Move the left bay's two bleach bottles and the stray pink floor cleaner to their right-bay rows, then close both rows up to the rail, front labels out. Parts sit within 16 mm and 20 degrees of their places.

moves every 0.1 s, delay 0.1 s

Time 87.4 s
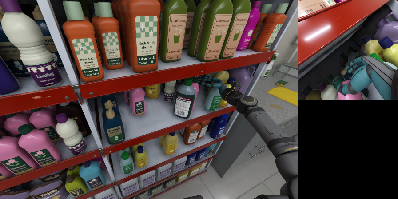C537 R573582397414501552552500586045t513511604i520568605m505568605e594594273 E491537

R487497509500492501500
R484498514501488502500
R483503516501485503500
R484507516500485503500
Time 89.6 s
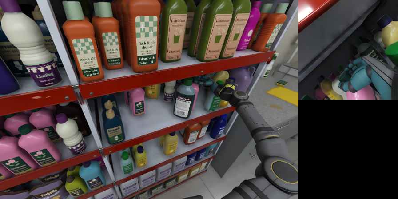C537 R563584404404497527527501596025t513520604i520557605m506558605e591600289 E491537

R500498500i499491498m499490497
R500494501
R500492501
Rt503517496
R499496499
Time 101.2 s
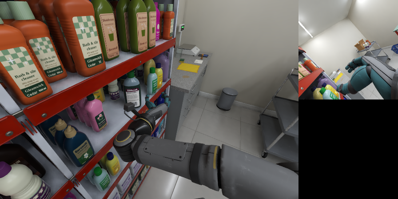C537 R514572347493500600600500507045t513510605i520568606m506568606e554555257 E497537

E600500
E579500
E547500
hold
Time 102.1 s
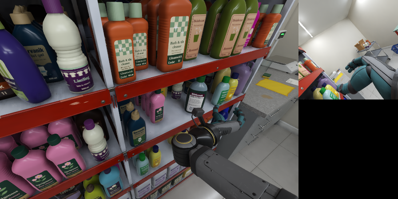C537 R564572329537500593593500463045t513510605i520568606m506568606e562555231 E523536

R501500501
R501499505500496501500
R500497513499488502500
R498495522498478503500e522508488
R493494528497470502500e531512485
R487495528497464501500e536517484
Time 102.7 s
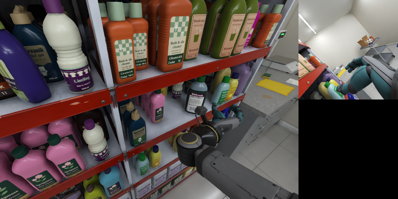C537 R563571335519502598598502481045t513510605i520568606m506568606e568557227 E523536

R481496524498461500500e537520483
R478498517498463499500e535522485
R480500510499469498500e529520489
R485501504500478498500e521515493
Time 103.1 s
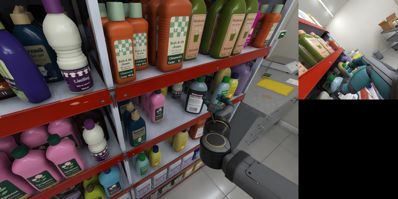C537 R554570343474505596597502526045t513510605i520568606m506568606e580564223 E523536

R492501501500488499500
hold
hold
hold
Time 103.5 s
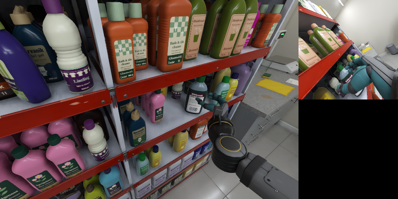C537 R551570343460505592592500540045t513510605i520568606m506568606e583566221 E523536

R496500499
R489501497500499500500
R478502494500498500500
R468503490501497500500
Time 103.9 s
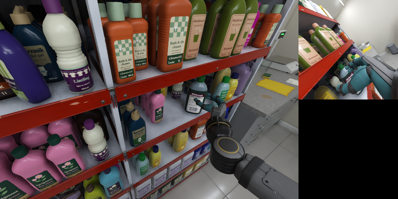C537 R547570342459505591591500541045t513510605i520568606m506568606e582566222 E523536

R456503486501497500500e495494510
R449504484501496501500
R446505483501495501500
R446506482502495501500
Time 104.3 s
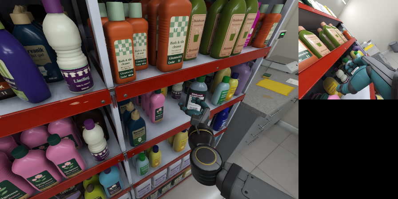C537 R529572336455503589589500545045t513510605i520568606m506568606e579563226 E523536

R446507480502495501500
R446508479502495501500
R447509479502494501500e479488518
R447509479503494501500
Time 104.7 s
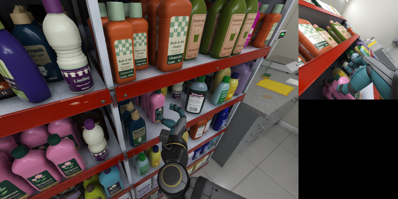C537 R508575328449500586586500551045t513510605i520568606m506568606e572558232 E523536

R448509479503493502500
R448510478503493502500
R448511479502493502500
R447510480503494502500
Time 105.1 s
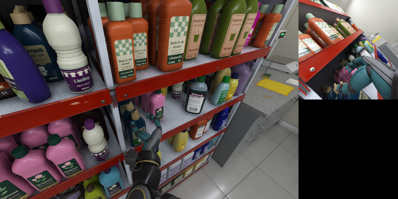C537 R488578320443496582582500557045t513510605i520568606m506568606e560554237 E523536

R447510482503494502500
R447510483503493502500
R452509486502493502500
R458508489502494502500
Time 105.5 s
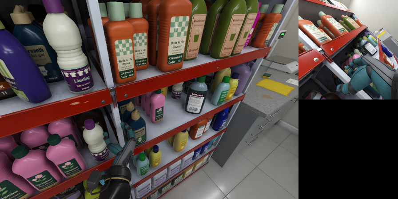C537 R468582313437492577577500564045t513510605i520568606m506568606e544553241 E523536

R471505494
R481503497501497501500
R492501499
hold
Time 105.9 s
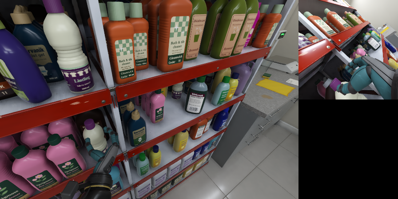C537 R459583311434490574575500566045t513510605i520568606m506568606e537554243 E523536

hold
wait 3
R503499501
hold
hold
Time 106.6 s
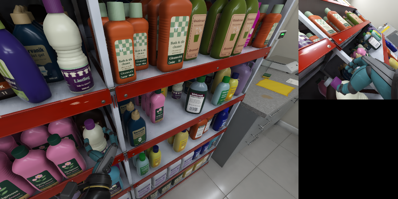C537 R459583311433490574574500567045t513510605i520568606m506568606e537554243 E523536

hold
hold
R499499504
R496499508
R491500515499500501500
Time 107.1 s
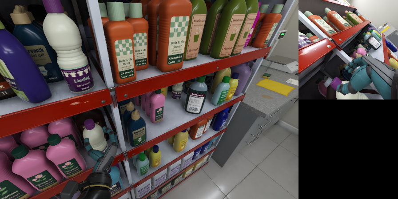C537 R458583313433490574574500567045t513510605i520568606m506568606e536554243 E523536

R487500521499499502500
R483500524498499502500
R482500524498499502500
R486500519
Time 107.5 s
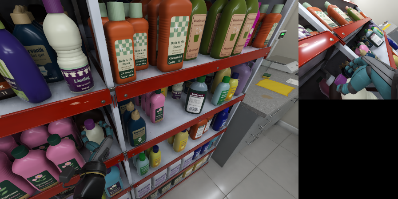C537 R452584320433490574574503567045t513510605i520568606m506568606e530556246 E523536

R491500512
R497499506500499501500
hold
hold
